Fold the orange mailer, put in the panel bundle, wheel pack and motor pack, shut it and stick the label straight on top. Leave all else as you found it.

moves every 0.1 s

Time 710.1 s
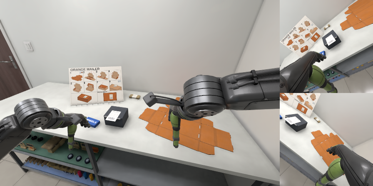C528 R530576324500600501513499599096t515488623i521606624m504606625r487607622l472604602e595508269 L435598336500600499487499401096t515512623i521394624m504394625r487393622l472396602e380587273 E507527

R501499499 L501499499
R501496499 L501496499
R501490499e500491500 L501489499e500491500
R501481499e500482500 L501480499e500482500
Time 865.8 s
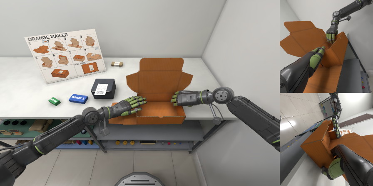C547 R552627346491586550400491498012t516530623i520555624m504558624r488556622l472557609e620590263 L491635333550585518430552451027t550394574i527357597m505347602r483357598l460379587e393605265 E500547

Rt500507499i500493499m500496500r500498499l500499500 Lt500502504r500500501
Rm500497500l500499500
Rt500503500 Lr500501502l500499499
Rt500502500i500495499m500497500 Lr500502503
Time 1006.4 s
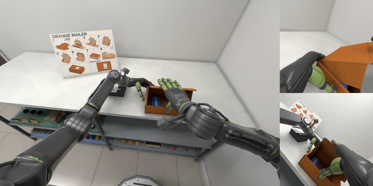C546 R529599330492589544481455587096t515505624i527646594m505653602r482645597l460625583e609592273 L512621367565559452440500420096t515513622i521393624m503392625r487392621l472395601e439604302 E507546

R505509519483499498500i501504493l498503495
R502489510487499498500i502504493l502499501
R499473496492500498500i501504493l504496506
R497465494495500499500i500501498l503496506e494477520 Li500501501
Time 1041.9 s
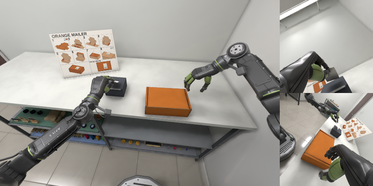C546 R571602355499600495401500516051t515512624i521577625m504579625r488579622l473577609e606572286 L465599366535545582495589454000t515459624i516447626m506455565r490458558l478459552e394611261 E507546

Rt500505500i500495500m500495500r500495500l500495500 L547495482503498500500e529521508
Rt500505500i500496500m500495500r500495500l500495500 L549496481503498500500e534522507
Rt500505500i500496500m500495500r500495500l500495500 L548497481504499500500
Rt500505500i500496500m500495500r500495500l500495500 L547497481504499500500
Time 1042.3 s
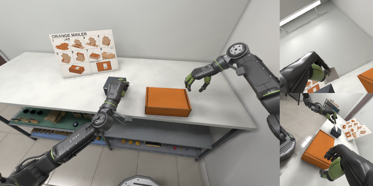C546 R571602355499600495401500516039t515518624i521571625m504572625r487573622l472570609e605572286 L485598358533541585496591458000t515460624i516448626m506456567r490458559l478459554e408620263 E507546

Rt500505500i500496500m500495500r500495500l500495500 L547497481503499500500e542519503
Rt500505500i500496500m500495500r500495500l500495500 L547496481503499500500e542516503
Rt500505500i500496500m500495500r500495500l500495500 L547497482503499500500e544514500
Rt500505500i500496500m500495500r500495500l500495500 L547498481503499500500e545511498
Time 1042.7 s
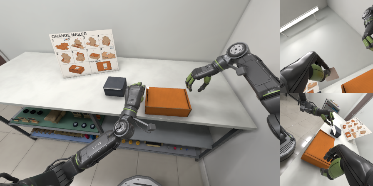C546 R571602355499600495401500516027t515524624i521566625m504566625r487566622l472564609e605572286 L506597350531537588496593463000t515460624i516448626m506456567r490458559l478459554e428628264 E507546

Rt500505500i500496500m500495500r500495500l500495500 L545498482503499501500e543508497
R499499499t500505500i500496500m500495500r500495500l500495500 L544499482503498500500e542505496
Rt500505500i500496500m500495500r500495500l500495500 L543502483503498500500e539503496
Rt500505500i500495500m500495500r500495500l500495500 L541504483502499500500e535501497
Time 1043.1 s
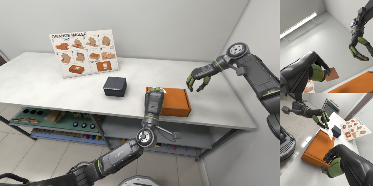C546 R571602356499600495401500516015t515530625i521561625m504559625r487560622l472557609e605572286 L526598343528533590497594467000t515460624i516448626m506456567r490458559l478459554e446631262 E507546

Rt500505500i500495500m500495500r500495500l501496500 L539506484502499500500e531498501
Rt500505500i500495500m500495500r500495500 L535506485502500500500e524495509
Rt500506500i500495500m500495500r500495500 L521503491502500500500e513495510
Rt500506500i500495500m500496500r500496500
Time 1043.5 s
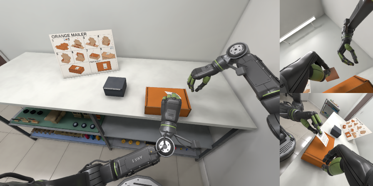C546 R571602356499600495401500516002t515536625i521555626m504553625r487554622l473553609e605572286 L541600338527530592497595470000t515460624i516448626m506456567r490458559l478459554e456629264 E507546

Rt500506500i500495500 Lt501496499i501504498r500500501
Rt500504498i500497499 L498499499
Rt502517493i499490496m500495498
Rt503526488i499485493m500493496
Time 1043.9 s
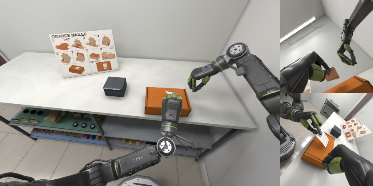C546 R571602356499600495401500516000t515541624i521550625m504550625r487551622l473553609e605572286 L541600338527530592497595470000t515459624i517448625m506456567r490458560l478459554e456629264 E507546

Rt503524490i499488495m500494497 L499500500
Rt502512496i499495498m500498499 L498500500
Rt501502499i499500499m500501500
Rt501500499i500499499m500501500
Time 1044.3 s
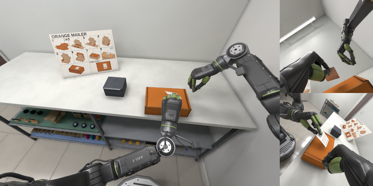C546 R571602356499600495401500516000t514543623i521551626m504550625r487551622l473553609e605572286 L541600338527530591497595470000t515459624i517447625m506456567r490458560l478459554e456629264 E507546

Rt501502499
Rm501499500
R491500502 L500502506497500497500e502498507
R477501507 L501507519492500491500e503493520
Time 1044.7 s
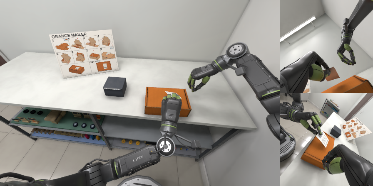C546 R570603356499600495401500517000t514542623i521552626m504550625r487551622l473553609e604572287 L541601339527531591498595468000t515459624i517447625m506456567r490458560l478459554e456629266 E507546

R467503510 L502510525491500489500e503490526
R464505510 L501512520493500491500e502490522
R465507507 L500513510493500495500e500493515
R465508503500500500500 L499512500491500498500e499497506
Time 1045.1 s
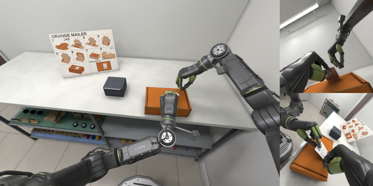C546 R555605360499600495401500516000t514542623i522552626m504550625r487551622l473553609e597573292 L542607347531538587510590457000t515459624i517447625m506456567r490458560l478459554e456625274 E507546

R468511499i500497499 L499513495488500500500e500499501
R473514497 L499513495487500501500t501496499i500505498m500500499r500500499e500498503
R481515497 L500509497490500501500e500498505
R492514499 L499504498495500501500e500499503
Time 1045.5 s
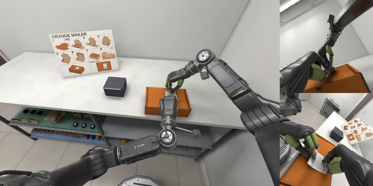C546 R544611360499600495401500516000t515542623i522552626m504550625r487551622l473553609e593577293 L542613346531553579510581442000t515459624i516447625m506456566r490458560l478459554e456625276 E507546

R498510499
hold
hold
hold
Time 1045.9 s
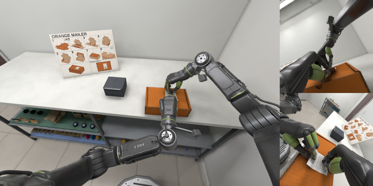C546 R543613360499600495401499516000t515542623i522551625m504549624r487551622l473553609e593578293 L542614346531554578510580441000t515459624i516447625m506456566r490458559l478459554e456624276 E507546

hold
L499498500
hold
hold
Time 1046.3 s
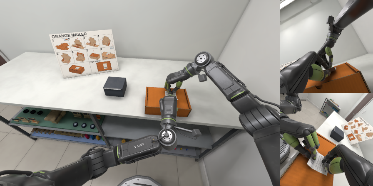C546 R543613360499600495401499516000t515542623i522551625m504549624r487551622l473553609e593578293 L542613346531554578510580441000t515459624i516447625m506456566r490458559l478459554e456624276 E507546

hold
Lt501498499i501503499
Lt500499500i500500501
Lt500502500i500498500
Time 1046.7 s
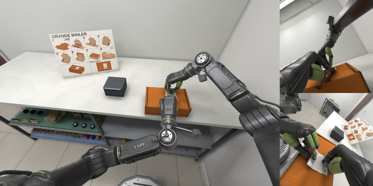C546 R544613360499600495401499516000t515542623i522551625m504549624r487551622l473553609e593578293 L542613346531554578510580441000t515459624i517447626m506456566r490458559l478459554e456624276 E507546

Lt500504500i499496499
Lt500508500i499491500m500500502r500500502l500500501
Lt500509500i499492499m500500505l500500502
Lt500508500m500500505r500500503
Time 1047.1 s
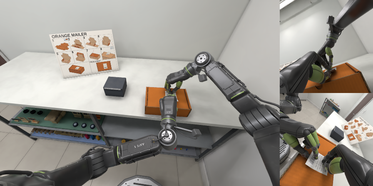C546 R544613360499600495401499516000t515542623i522551625m505549624r487551622l473553609e593578293 L542613346531554578510580441004t515467624i516440626m506456569r490459561l478459555e456624276 E507546

Lm500501504l500500502
L499498499t501505501m500500502r500500502
Lm500500502r500500502l500500501
L500497498l500500501
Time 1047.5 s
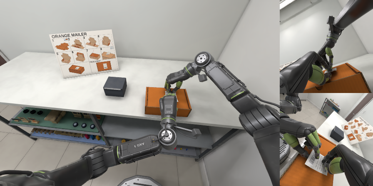C546 R544613360499600495401499516000t515542623i522551625m505549624r487551622l473553609e593578293 L542613346531554579510580441007t515469624i516439625m506456573r490459564l478459557e456624276 E507546

L500496498r500500502
L499495496r500501501
L499495494r500501501l501501501
L499496492t501500500r500501501l501502502
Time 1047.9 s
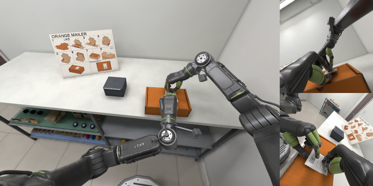C546 R543613360498600495401499516000t515542623i522551625m505549624r487551622l473553609e593578293 L541612346531554578510580441009t515472625i516439625m506456574r490459565l478459558e456624276 E507546

Rt500503499 L499496489t501499500
L499495487t501498500
Rt502517493i499490496m500497499 L498496489t500497500
R500503499t504531484i498482492m500493497 L498494489
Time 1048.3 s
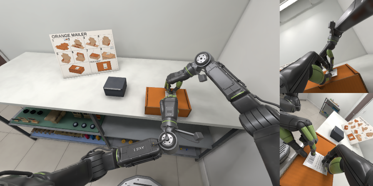C546 R544613360499600496401499516000t515542623i522551625m504549624r487551622l473553609e593578293 L541611342531554578509580441008t516470625i516439625m506456574r490460566l479461560e456625274 E507546

Rt506537478i497478489m501491495 L498488485
Rt506535479m501491495 L498488486
Rt507534479i499477488
Ri498476488
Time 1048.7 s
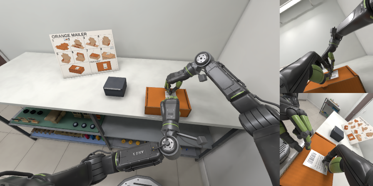C546 R544613361499600496401499516000t515547622i521552626m507549624r487551622l473553609e593578294 L541607336531554578509580441006t515469625i516439625m506456574r490460566l479461560e457626272 E507546

hold
Rt505530482i498479490m498492496
R500500498t503522487i498484492m498495497 L490497501e491499504
R500493497t502511493i500490496m499498499 L473495504e476500505
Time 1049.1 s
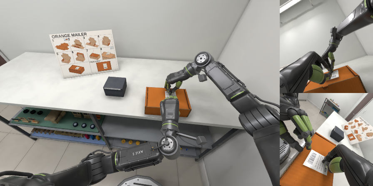C546 R543613360499600495401499516000t513548622i521552626m503549624r487551622l473553609e593578293 L541607337531554578509580441006t515469625i516439625m506456574r490460566l479461560e455626273 E507546

R499490492t502502498i503495499m501500501 L461494507e466501503
R497492481t501497500i503498500m500502502 L457493508e463500502
R498500479t500496500 L458493507e462498502
R499508487 L459493507e462496501
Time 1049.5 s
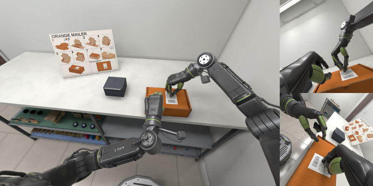C546 R543611355499600495401500516000t514544622i523552626m503550626r487551622l473553609e598579289 L524605339531554578509580441006t515469625i516439625m506456574r490460566l479461560e439626274 E507546

R499506495 L459493507e462494500
R499495498t500501500m500500499 L458494508e461491499
R499490491t502515495i499492497m501496498 L458494508e460489498
R498493481t504528485i498484492m501492495 L459493507e460487497
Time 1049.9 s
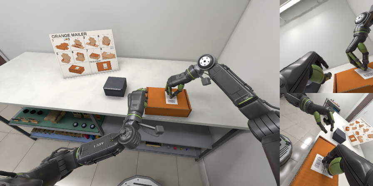C546 R543611352499600495401500516000t513544621i523550626m503551625r487551622l473553609e599580288 L504602343531554578509580441006t515469625i516439625m506456574r490460566l479461560e422622273 E507546

R498501479t503521490i498488495m501493497 L468494505e469489497
R499509488t503510495i503493497m501496498 L486497501e486494499
R500511496t503501499i505497500m501498499 L497499500
Rt501495501i500502501m501499500
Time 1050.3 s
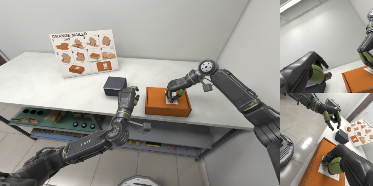C546 R543614346499600495401500516000t513547620i523550625m503551625r487551622l473553609e602582285 L496600345531554578509580441006t515469625i516439625m506456574r490460566l479461560e413619273 E507546

R500502499
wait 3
Ri500499500
L501500499
hold
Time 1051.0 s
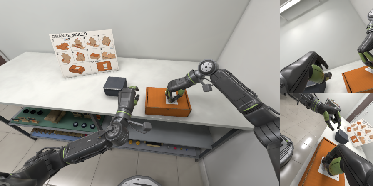C546 R542614346499600496401500516000t514544621i523552626m504550625r487551622l473553609e602583285 L496600345531554578510580441006t515469625i516439625m506456574r490460566l479461560e414619273 E507546

hold
hold
R502487499t499496501i500501500m500503501r500502500l499502500
R505473499t499485502i500511502m499510501r499513501l499509501
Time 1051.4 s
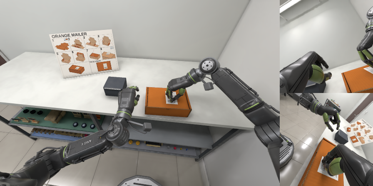C546 R543610346499600495401500516000t513541621i523552626m503552626r487553622l472554609e602582285 L496601345531554578510580441006t515469625i516439625m506456574r490460566l479461560e414619272 E507546

R516472499501502501500t499473502i500525501m498527502r500523501l498522501
R527480499502504501500t500474501i500525500m500525500r500524500l500520500
R537487499502505501500t501484500i499518499r501515499l501513500
R543491499503505502500i499507498m502506498l501509499
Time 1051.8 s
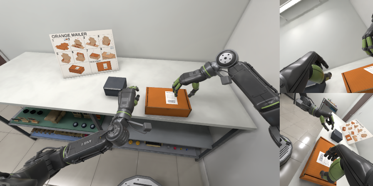C546 R556602346497600498403498522050t513514623i522580627m503578626r487578622l472577610e608578282 L496601345531554578510580441006t515469625i516439625m506456574r490460566l479461560e414619272 E507546

R545494499503506502500l501506499
R541494500503506502500t501500501
R525496500e510495490
Ri499500500
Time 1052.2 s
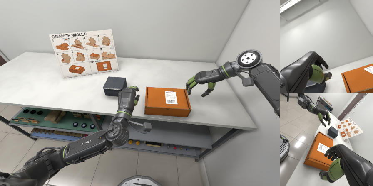C546 R570601347494600502404494528051t514513624i522580625m504579625r488579622l473581609e615577274 L496601345531554578509580441006t515469625i516439625m506456574r490460566l479461560e413619273 E507546

Rt501501501i499499500
R498498499
hold
hold
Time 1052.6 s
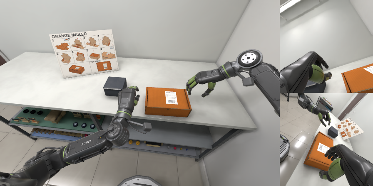C546 R570601347495600502404494528050t515514625i521579625m504579625r488579622l473581609e615576274 L496601345531554578509580441006t515469625i516439625m506456574r490460566l479461560e414619273 E507546

R499499499
hold
hold
hold
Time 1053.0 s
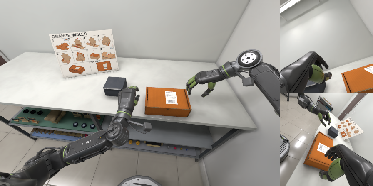C546 R570601347495600502404494528050t515514625i521579625m504579625r488579622l473581609e615576274 L496601345531554578509580441006t515469625i516439625m506456574r490460566l479461560e414619273 E507546

hold
hold
hold
hold
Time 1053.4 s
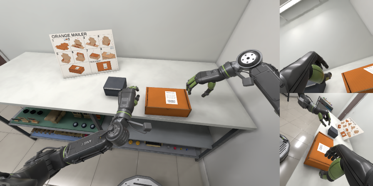C546 R570601347495600502404494528050t515514625i521579625m504579625r488579622l473581609e615576274 L496601345531554578509580441006t515469625i516439625m506456574r490460566l479461560e414619273 E507546

done
